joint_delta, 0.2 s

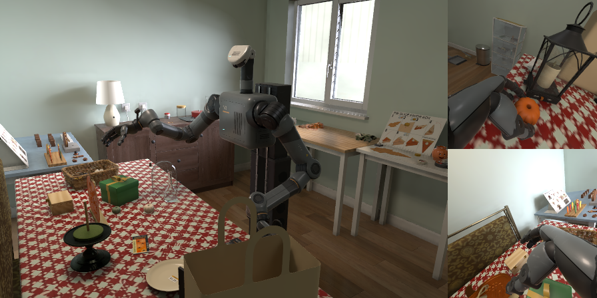R joints 11 46 -15 122 6 -68 116, 634 -286 308, 69 43 -58, 53 -85 0, 84, tips 17 -4 124, 28 96 125, 6 97 124, -17 97 121. L joints -34 20 0 109 -37 -64 159, 342 531 33, 69 32 -64, 50 -86 12, 35, tips 16 -10 124, 26 -79 125, 6 -44 66, -13 -41 58. Torso joints 666. Base. Camera 993 1343 715, -50 -82 -27, -85 52 1

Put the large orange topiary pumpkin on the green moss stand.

R501500500500501498500499t500501500i500499500m500500500r500500500 L499466532552514505414485t502487499i499514498m500500497r500500499 T499 B500500500
